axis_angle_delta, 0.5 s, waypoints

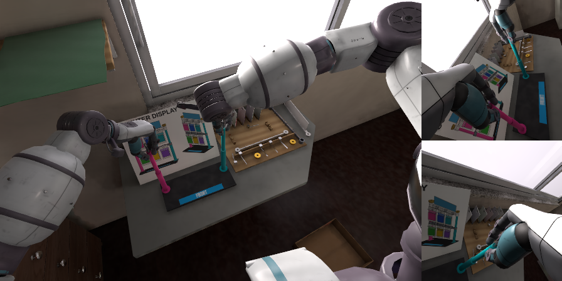R 654 157 289, -1 -1 -100, 83 -56 0, 9, tips 21 43 153, 30 73 155, 5 71 154. L 607 428 289, 0 -1 -100, -72 69 0, 9, tips 24 -41 153, 31 -70 154, 6 -70 154. Base. Camera 132 279 865, 63 -9 -77, -21 -98 -5

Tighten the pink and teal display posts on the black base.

right position: -0.2 -0.2 0.1; rotation: 0.01 0.00 1.00 43.3; gripper: 2.0; thumb: 0.1 -0.5 0.0; index: 0.0 0.6 0.0; middle: 0.0 0.8 0.0
left position: 0.1 -0.1 -0.1; rotation: 0.01 0.00 1.00 43.3; gripper: 1.6; thumb: -0.1 0.3 0.0; index: -0.1 -0.6 0.0; middle: 0.0 -0.6 0.0
base: 0.0 0.0 0.0
